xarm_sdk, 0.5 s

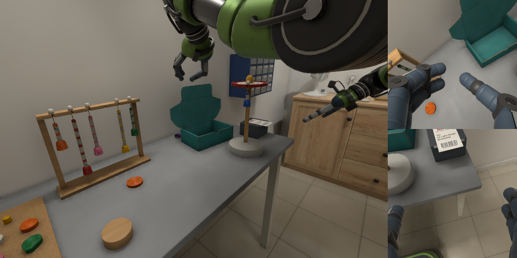R 330 -440 168, 70 -13 -70, -19 -98 0, 126, tips 0 -75 146, 12 74 147, -12 74 147. L 632 -3 353, 67 -24 -70, -61 -72 -34, 18, tips 0 18 145, 12 -17 146, -12 -17 147. Base. Camera 171 430 396, 67 -66 -35, -71 -70 -4
right.set_servo_cartesian([329.7, -440.1, 168.0, -179.8, -45.2, -11.0])
right.set_gripper_position(850)
right.move_thumb(0.0, -74.9, 145.6)
right.move_index(11.5, 73.6, 146.7)
right.move_middle(-11.5, 73.7, 146.7)
left.set_servo_cartesian([632.3, -2.6, 353.5, -154.3, -39.0, -57.1])
left.set_gripper_position(120)
left.move_thumb(0.0, 18.1, 145.2)
left.move_index(11.5, -16.8, 146.4)
left.move_middle(-11.5, -16.8, 146.6)
base.move(0.0, 0.0, 0.0)

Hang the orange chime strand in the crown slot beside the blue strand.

right.set_servo_cartesian([329.6, -440.0, 168.1, -179.9, -45.2, -10.9])
left.set_servo_cartesian([699.4, 124.1, 342.2, -155.3, -39.9, -44.3])
left.set_gripper_position(121)
left.move_thumb(0.0, 18.0, 145.2)
left.move_index(11.5, -16.6, 146.5)
left.move_middle(-11.5, -17.1, 147.0)
base.move(0.0, -0.1, 0.0)
